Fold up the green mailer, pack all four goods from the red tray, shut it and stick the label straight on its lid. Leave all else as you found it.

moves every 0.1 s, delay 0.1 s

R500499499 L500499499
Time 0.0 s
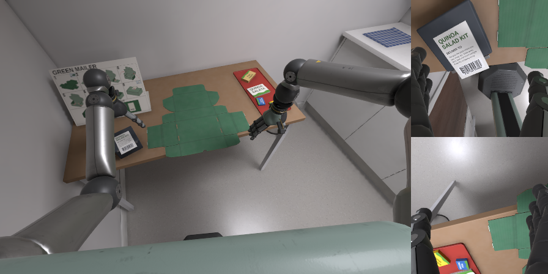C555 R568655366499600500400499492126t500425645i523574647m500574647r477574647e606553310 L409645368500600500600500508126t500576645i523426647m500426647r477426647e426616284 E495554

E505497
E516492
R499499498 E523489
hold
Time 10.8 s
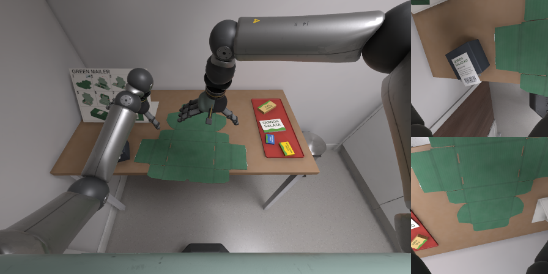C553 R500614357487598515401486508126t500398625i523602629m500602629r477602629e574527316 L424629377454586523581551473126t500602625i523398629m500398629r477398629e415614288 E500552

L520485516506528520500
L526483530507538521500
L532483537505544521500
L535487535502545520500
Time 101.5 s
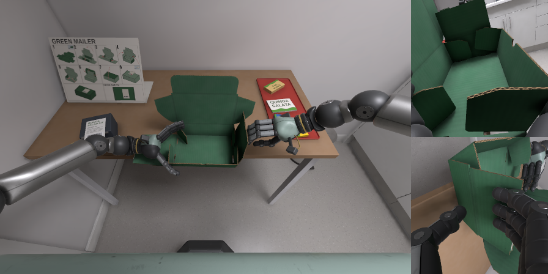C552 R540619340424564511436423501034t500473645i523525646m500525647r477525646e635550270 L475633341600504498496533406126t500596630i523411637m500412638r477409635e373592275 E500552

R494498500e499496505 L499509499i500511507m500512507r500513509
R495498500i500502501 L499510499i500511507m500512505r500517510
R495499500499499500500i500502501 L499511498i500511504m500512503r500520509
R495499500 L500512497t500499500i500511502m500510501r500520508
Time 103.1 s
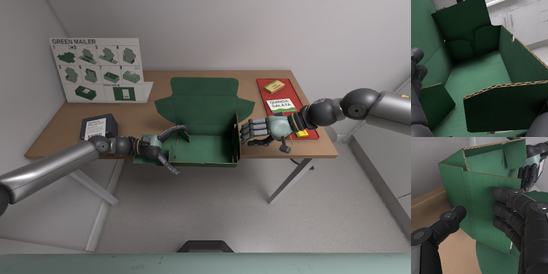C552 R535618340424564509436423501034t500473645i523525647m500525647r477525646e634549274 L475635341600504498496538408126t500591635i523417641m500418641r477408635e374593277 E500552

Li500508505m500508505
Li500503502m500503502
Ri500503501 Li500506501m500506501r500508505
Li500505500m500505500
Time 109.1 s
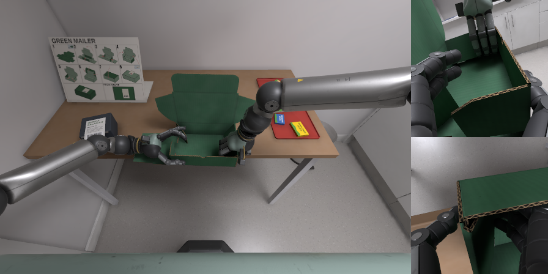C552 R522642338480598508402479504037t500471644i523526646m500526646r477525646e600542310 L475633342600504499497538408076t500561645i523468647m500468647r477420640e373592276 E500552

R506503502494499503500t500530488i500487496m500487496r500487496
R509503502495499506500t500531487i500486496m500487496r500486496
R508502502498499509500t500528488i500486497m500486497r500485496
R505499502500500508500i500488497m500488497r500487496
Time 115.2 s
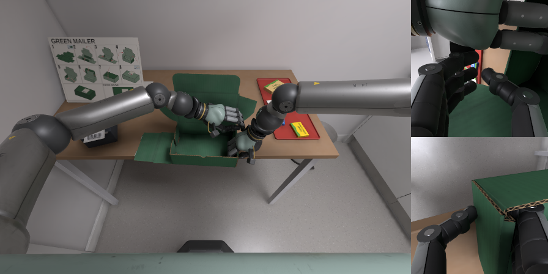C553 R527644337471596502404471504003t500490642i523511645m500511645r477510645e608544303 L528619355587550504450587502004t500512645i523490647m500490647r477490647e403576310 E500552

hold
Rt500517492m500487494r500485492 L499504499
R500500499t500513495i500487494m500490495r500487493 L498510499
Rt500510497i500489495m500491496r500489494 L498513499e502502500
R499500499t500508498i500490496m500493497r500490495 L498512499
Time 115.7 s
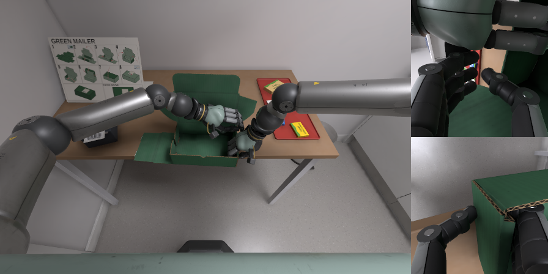C553 R527644337471596502404471504004t500489643i523511645m500511645r477510645e608544303 L528622355587550504450587502004t500512645i523490647m500490647r477490647e403577309 E500552

R499500499t500507498i500491496r500491496 L498511500
Ri500492496m500494498r500492496 L497512499
R500500499t500506498m500495498 L497514500500500501500
Ri500493496r500493496 L498515500t500506503
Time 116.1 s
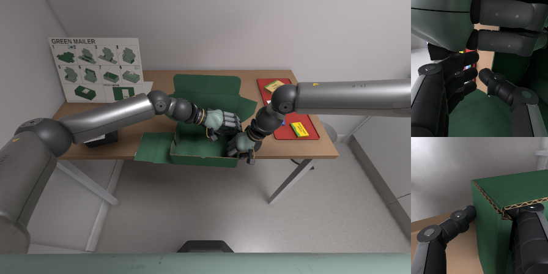C553 R527645338471596503404471504005t500488643i523511645m500511645r477510645e608545304 L527627356587549504451587503000t500505642i523490647m500490647r477490647e403579309 E500552

L498513500t500510505
R500500499500500500500i500493497 Lt500515507
Rt500505498m500496498 Lt500519508
Rr500493497 Lt500522509
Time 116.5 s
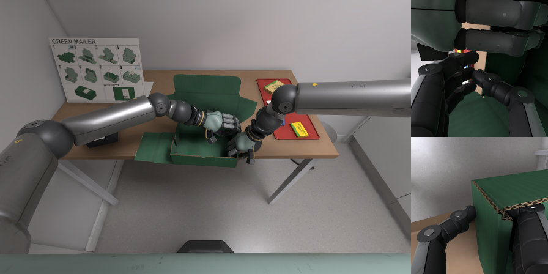C553 R527645338471596503404471504005t500488643i523511645m500511645r477510645e608545304 L527628356587549503451587503000t500500639i523490647m500487648r477490647e404580309 E500552

Lt500524510
L498511500t500527510
Rt500507499i500492497m500494498r500492497 L498515500t500529510
L497519500t500532510
L497521500t500535511
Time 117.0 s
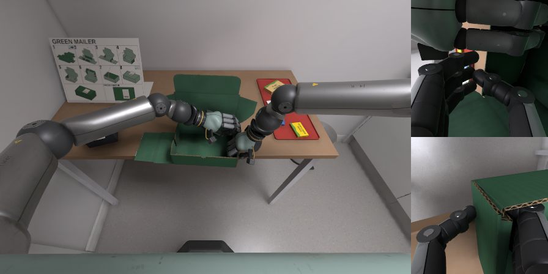C552 R527645338471596503404471504005t500488643i523511645m500511645r477510645e608545304 L527628357587548503451587504000t500500639i523490647m500487648r477490647e404580309 E500552

L497521500t500538511
Lt500541511
Lt500544511
Lt500546511
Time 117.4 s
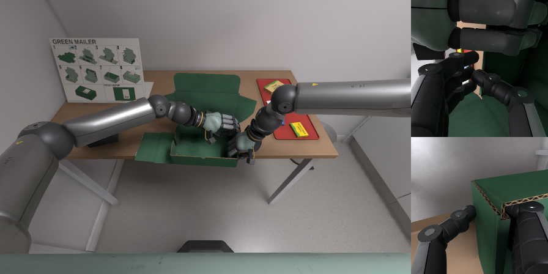C552 R527645338471596503404471504005t500488644i523511645m500511646r477510645e608545305 L526629357588548503452588504000t500499639i523490647m500487648r477490647e404581310 E500552

L498516500t500547511
L498505500t500547511
L498493500t500547511
L498483500t500544509
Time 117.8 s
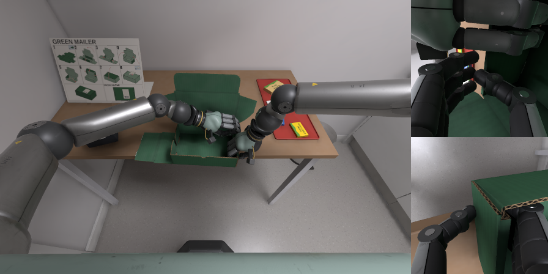C552 R527645338471596503404471504005t500488644i523511645m500511646r477510645e608545305 L527627357587549503451587503001t500508642i523490647m500489647r477490647e403579310 E500552

L495478500
L484480496t500526503
L471483491t500495500
L458488488t500474496e465489483
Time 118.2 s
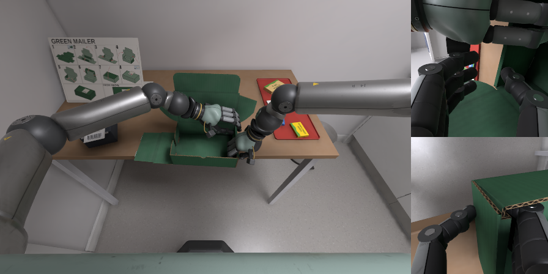C553 R527644337471596503404471504005t500488644i523511645m500511646r477510645e608544303 L522618355586550503450586502036t500544650i523490647m500490647r477490647e396575307 E500552

L451492486t500471495
L449494487t500479495
L451495487t500488497
L450496486t500494498
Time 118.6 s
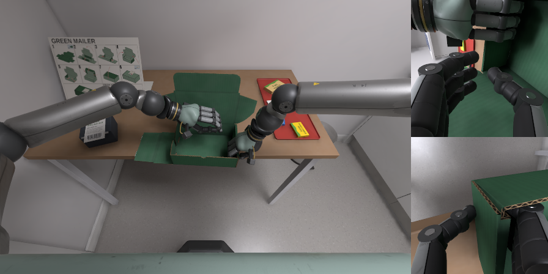C553 R527644337471596503404471504005t500488644i523511645m500511646r477510645e608544303 L501615350586550504450586502009t500516646i523490647m500490647r477490647e380571296 E500552

L450495486t500499499i500498500m500498500r500498500
L450496487500499502500t500504499i500495500m500495500r500494500
L449498488501498504500t500508500i500491500m500492500r500491500e474484470
L450499488502498506500t500511500i500489500m500490500r500489500e476481468
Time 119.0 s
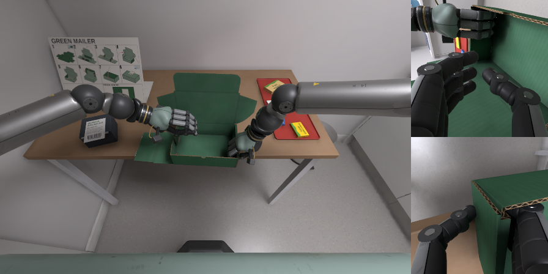C553 R527644337471596503404471504005t500488644i523511645m500511646r477510645e608544303 L479613345585552505448585502010t500515645i523487647m500487647r477487647e366565281 E500552

L451499488502497506500t500512500i500488500m500489500r500489500
L450499488502497506500t500512500i500488500m500488500r500488500
L450499488502497507500t500512500i500488500m500488500r500488500
L451498489502497507500t500512500i500488500m500488500r500488500
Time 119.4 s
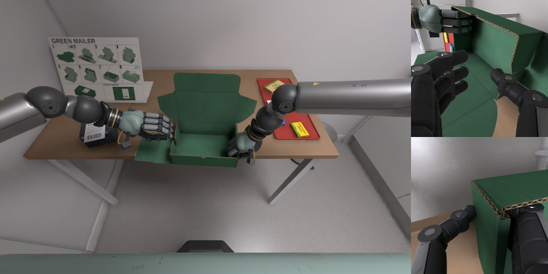C553 R527644337471596503404471504005t500488644i523511645m500511646r477510645e608544304 L457613340580559511441580502036t500527645i523473647m500474647r477474647e357558266 E500552

L451498489502497506500t500513500i500489500m500488500r500488500
L451499488502497506500t500513500i500489500m500488500r500488500
L454499489501497506500t500513500i500488500m500488500r500488500
L472499493501498504500t500513500i500488500m500488500r500489500
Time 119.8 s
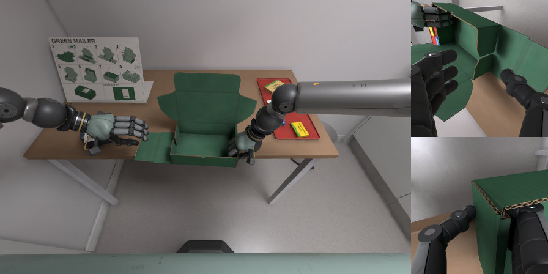C553 R527644338471596503404471504005t500488644i523511645m500511646r477510645e608545304 L436613336574565517433575501064t500541645i523460647m500460647r477459647e353553252 E500552

L491500497500500502500t500513500i500488500m500488500r500489500
L501500499t500512500i500488500m500488500r500488500
Lt500512500i500488500m500488500r500488500
Lt500512499i500489499m500489499r500488499
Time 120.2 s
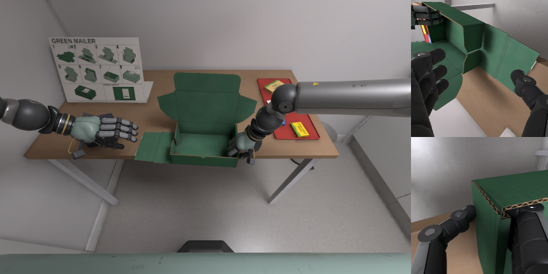C553 R527644337471596503404471504005t500488644i523511645m500511646r477510645e608545304 L431613335572567517431573501093t500555646i523445647m500445647r477445647e353553251 E500552

Lt500513499i500489499m500489499r500489499
Lt500513499i500490499m500490499r500490499
Lt500509500i500493500m500493500r500493500
Lt500504500
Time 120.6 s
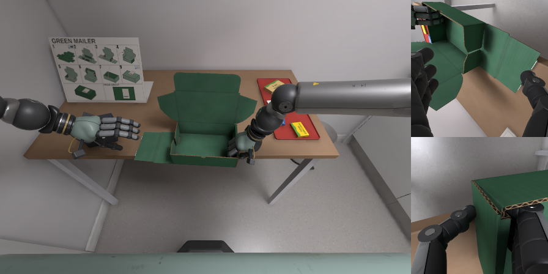C553 R527644338471596503404471504005t500488644i523511645m500511646r477510645e608545304 L431613335572567517431573501120t500570645i523432646m500432646r477432646e353553251 E500552

R504500501500499500500 Lt500501500
R513500505500495500500
R518500507500494501500
R513500504500496501500
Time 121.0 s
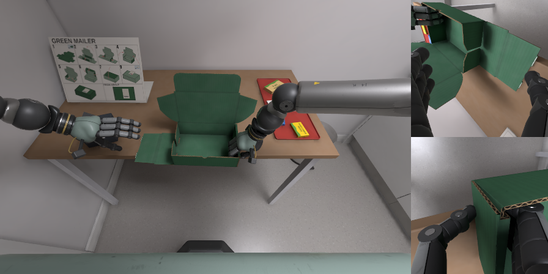C553 R531644339471596501404471500005t500488644i523511645m500511646r477510645e610544302 L431613335572567517431573501125t500572645i523430646m500429647r477429647e353553251 E500552

hold
hold
hold
Rt500505498i500496498m500497499r500495498
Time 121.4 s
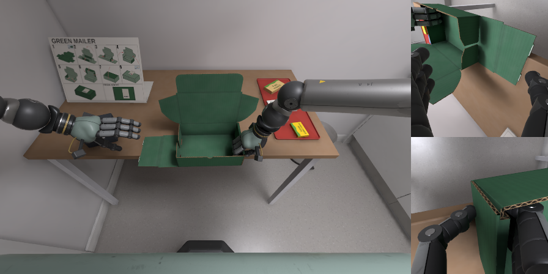C553 R532644340471596501404471498005t500488644i523511645m500511646r477511645e611544302 L431613335572567517431573501125t500572645i523430646m500430647r477429647e353553251 E500552

Rt500501500i500499500m500499500r500499500
Rt500499500i500501500m500501500r500501500
hold
Rt500499500i500501500m500501500r500501500
Rt500499500i500501500m500501500
Rt500496500i500504500m500504500r500504500
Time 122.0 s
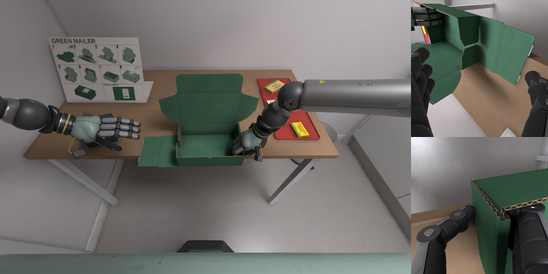C553 R532644340471596501404471498009t500486644i523513646m500513646r477513646e611544302 L431613335572567517431573501125t500572645i523430646m500430647r477429647e353553251 E500552

Rt500490500i500508500m500508500r500508500
Rt500486500i500512500m500511500r500512500
Ri500511501m500511501r500511501
hold
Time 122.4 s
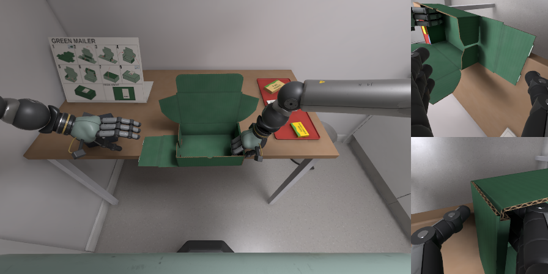C553 R532644340471596501404471498030t500475645i523523646m500523646r477523646e611544302 L431613335572567517431573501125t500572645i523430646m500430647r477429647e353553251 E500552

Rm500504500
hold
hold
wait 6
R500497500500500497500
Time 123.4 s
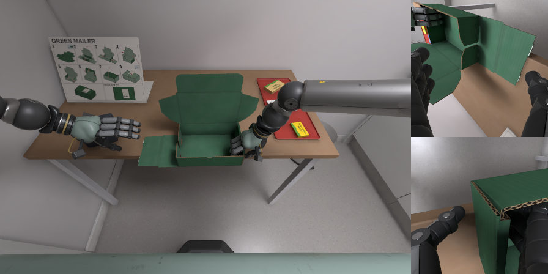C553 R532644340471596501404471498038t500471645i523527647m500527646r477526647e611544302 L431613335572567517431573501125t500572645i523430646m500430647r477429647e353553251 E500552

R498492501501500490500
R497484502501500485500
R497476503501500485500
R498469503501500489500e476474510
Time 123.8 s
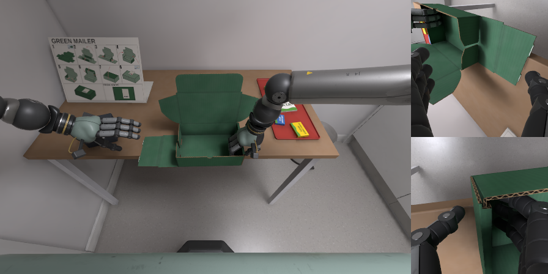C553 R532638341488599502401488497038t500471645i523527647m500527646r477526647e601537308 L431613335572567517431573501125t500572645i523430646m500430647r477429647e353553251 E500552

R498460502e488471501
R492460504500500498500t500497500i500504500m500503500r500504500
R477473508500500498500t500493500i500507500m500507500r500507500
R463492512501500496500t500490500i500510500m500510500r500510500
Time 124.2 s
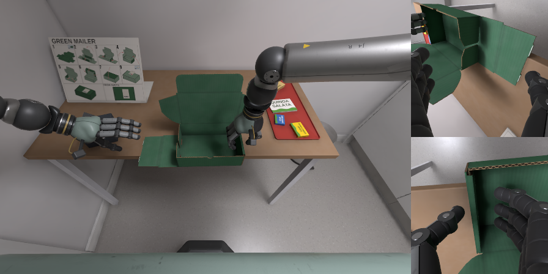C552 R527624344494600502400494497043t500469645i523530647m500529646r477530647e593528310 L431613335572568517431573501125t500572645i523430646m500430647r477429647e352553251 E500552

R456503514501500495500t500489500i500511500m500511500r500511500
R460514513501500496500t500488500i500512500m500512500r500512500
R474529509t500488500i500512500m500512500r500512500e464516513
R489540504t500491500
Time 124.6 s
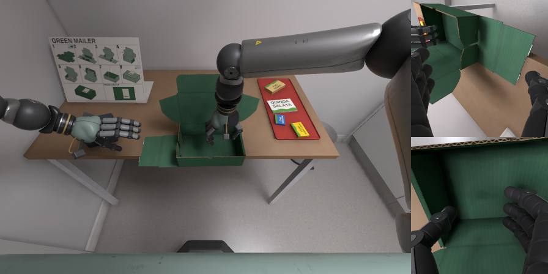C553 R511630349500600503400500497069t500456645i523543647m500543647r477543647e574531317 L431613335572567517432573501125t500572645i523430646m500430647r477429647e354553251 E500552

R497540502t500494500
R500533501
R500523500
R500515499
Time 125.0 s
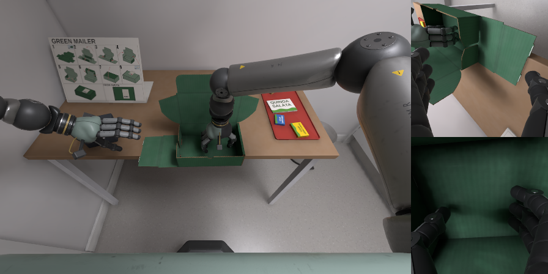C553 R509645350499600503400500497078t500451645i523547647m500547646r477547647e570540319 L431613335572568517431573501125t500572645i523430646m500430647r477429647e353553251 E500552

R501511499
R503513499i500502501
Ri500503501
hold
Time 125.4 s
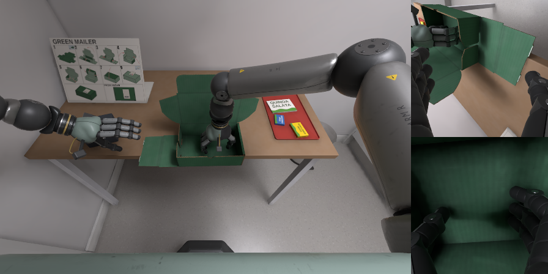C552 R509646351498600503400498497079t500451644i523546645m500547646r477547647e571541321 L431613335572567517431573501125t500572645i523430646m500430647r477429647e353553252 E500552

Ri500504502m500501501
Rt500499501m500502501
L497505499501499499500
R503512499501500498500i500505502 L486518495501498497500
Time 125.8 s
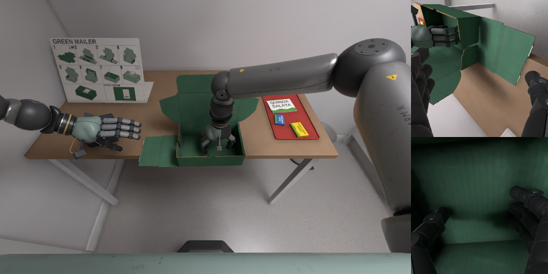C552 R509646351498600503400498497079t500451644i523546646m500547647r477548647e570541321 L430614335572567518432573501125t500572645i523430646m500430647r477429647e353553252 E500552

L477530492501497496500
Ri500505502 L474533491502497496500
Ri500506502 L474533490502497495500
L474533490501496495500
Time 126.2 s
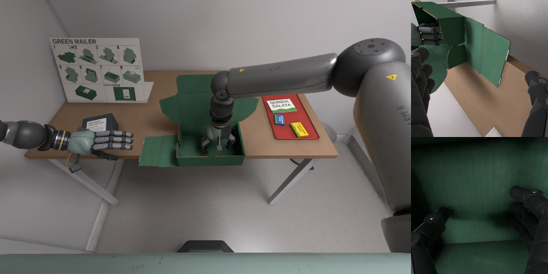C552 R509645351498600502400498497078t500451645i523546646m500547647r477548647e571541321 L420628332576561522437578500125t500572645i523430646m500430647r477429647e352553245 E500552

Ri500507502m500503500 L474534491501496496500
Rt500498501 L474535491502496496500
Ri500508502 L478529491502497496500
Rm500501500 L489515495
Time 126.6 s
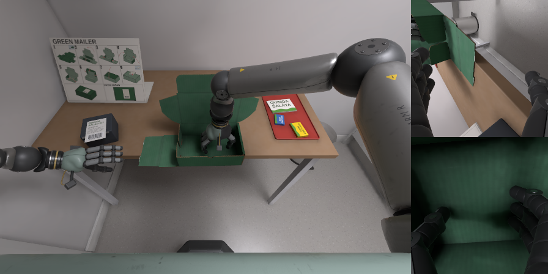C552 R509645351498600502400498497081t500451645i523546647m500550647r477548647e571541321 L409642328578556528442582499125t500572645i523430646m500430647r477429647e352554243 E500552

Rm500499500
Rt500498500i500510501
hold
Ri500510501m500499500
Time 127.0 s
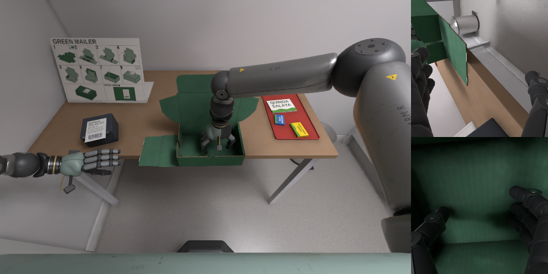C552 R509645351498600502400498497080t500451645i523546647m500549647r477548647e570541321 L408643327578555528443582499125t500572645i523430646m500430647r477429647e352555243 E500552

Rt500497500i500510501
Ri500511501 L501499502
L502499502
hold
Ri500512500
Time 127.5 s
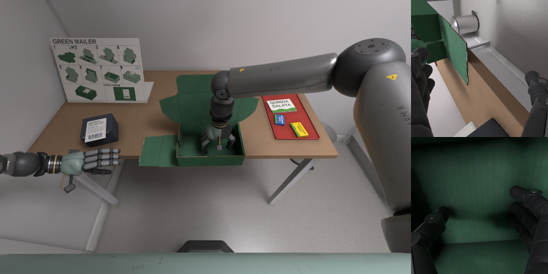C552 R509645351498600502400498497080t500451645i523546647m500549647r477548647e571541321 L408643328578555528442582499125t500572645i523430646m500430647r477429647e352555243 E500552

Rt500496500
L501501500
Ri500513500 L503515501500500495500
L506533501500500489500
R502513499 L508544501500500485500
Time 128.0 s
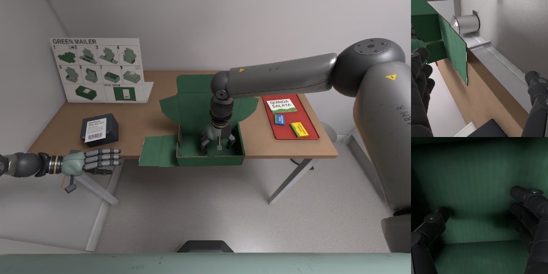C552 R509645351498600502400498497079t500451645i523547646m500549647r477548647e570541321 L409647328581551528447585499125t500572645i523430646m500430647r477429647e353559248 E500552

Rt500495500m500499500 L508546501501499485500
Ri500514501 L514541500501499485500e515543525
L522536500501500485500
L530529501501500486500
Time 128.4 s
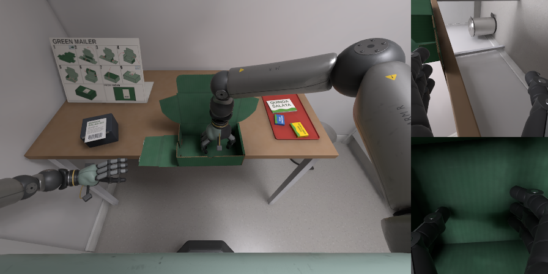C552 R509646351498600502400498497080t500451645i523546646m500548647r477548647e571541321 L414665328591531528467595499125t500572645i523430646m500430647r477429647e359578258 E500552

Ri500515500 L534525500500499486500
Rt500495500 L535515501500499489500
Ri500516500 L534506501500499494500
L533500502500499496500
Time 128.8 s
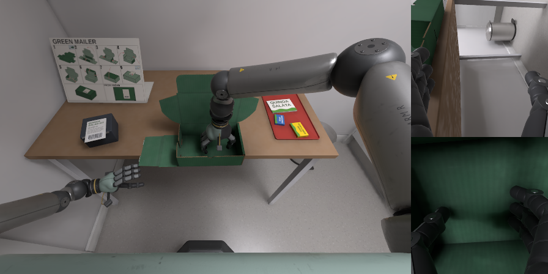C552 R509646351498600502400498497080t500451645i523547646m500548647r477548647e570541321 L428674328595514528485599500125t500572645i523430646m500430647r477429647e367593260 E500552

L533499501500500496500
L522499502
R502513498i500517500 L509499501500500499500
hold
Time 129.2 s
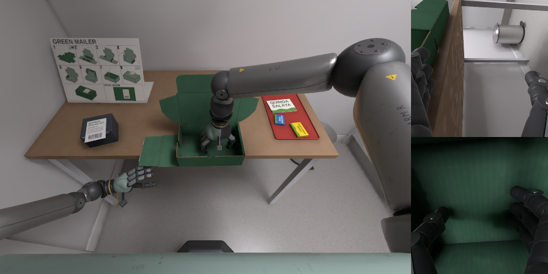C552 R509646351498600502400498497080t500451645i523547646m500548647r477548647e570541321 L439674329595510529489599500125t500572645i523430646m500430647r477429647e369596261 E500552

hold
L501486500
Ri500518500 L502473500500500501500t500497500i500502500m500502500r500502500
Rt500494500 L501470500500500504500t500498500i500501500m500501500r500501500
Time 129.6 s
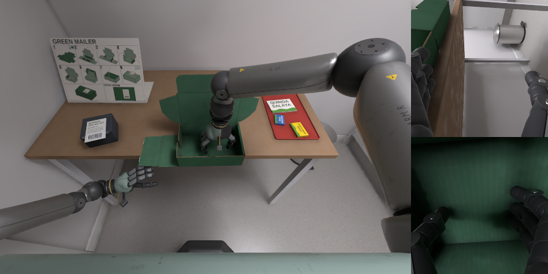C552 R509645351498600502400498497080t500451645i523547646m500548647r477548647e570541321 L439670328595510529490599500125t500572645i523430646m500430647r477429647e366592260 E500552

L501473500500500507500t500495502i500502501m500502501r500502501
L501475500500501508500t500490502i500505501m500504501r500504501
Ri500519500 L501477500500501508500t500490502m500504501
L501481500500500507500t500487502i500507501m500505501r500506501
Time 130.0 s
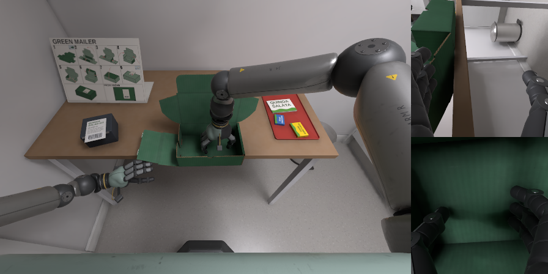C552 R509645351498600502400498497080t500450645i523547646m500548647r477548647e571541321 L439659329594519529480598500112t500565646i523434647m500435648r477434648e359579258 E500552

L502484500500500505500t500492501
Ri500519499 L502486500500500505500t500491501i500505501m500503500r500504500
Rt500496500 L502487501500500505500t500496500
L502487500500501505500t500494500i500504500m500502499r500503500
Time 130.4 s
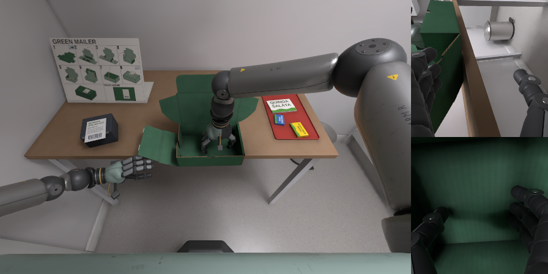C552 R509645351498600502400498497081t500449645i523548647m500548647r477548647e571541321 L440652328592527529471596500096t500555648i523440648m500442649r477440649e356572255 E500552

Rt500497500 L502486500500501505500t500496499m500501499
L503487500499500505500t500494499i500505500m500502499r500503500
L503487501499500505500t500496499i500504499m500502499r500503499
L502487501500500505500t500494499i500505499m500503499r500504499
